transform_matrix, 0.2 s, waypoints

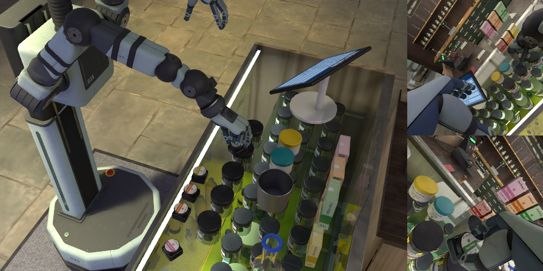R 658 -157 138, 11 -1 -99, 99 -5 11, 21, tips 13 15 104, 13 60 106, 5 38 53, -8 36 47. L 487 34 348, 0 0 -100, -100 0 0, 81, tips 13 10 103, 18 -89 104, 3 -89 105, -11 -90 102. Camera 874 -913 975, -26 64 -72, 93 38 0
right matrix: 0.049 0.992 0.112 0.658 0.999 -0.048 -0.012 -0.157 -0.007 0.113 -0.994 0.138; gripper: 0.021; thumb: 0.013 0.015 0.104; index: 0.013 0.060 0.106; middle: 0.005 0.038 0.053; ring: -0.008 0.036 0.047
left matrix: 0.000 -1.000 -0.003 0.487 -1.000 0.000 0.001 0.034 -0.001 0.003 -1.000 0.348; gripper: 0.081; thumb: 0.013 0.010 0.103; index: 0.018 -0.089 0.104; middle: 0.003 -0.089 0.105; ring: -0.011 -0.090 0.102

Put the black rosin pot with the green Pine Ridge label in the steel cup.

right matrix: 0.050 0.990 0.129 0.711 0.999 -0.049 -0.013 -0.172 -0.007 0.130 -0.992 0.139; gripper: 0.006; thumb: 0.013 0.026 0.102; index: 0.014 0.050 0.103; ring: -0.008 0.035 0.048
left matrix: -0.001 -1.000 -0.002 0.486 -1.000 0.001 0.001 0.034 -0.001 0.002 -1.000 0.348
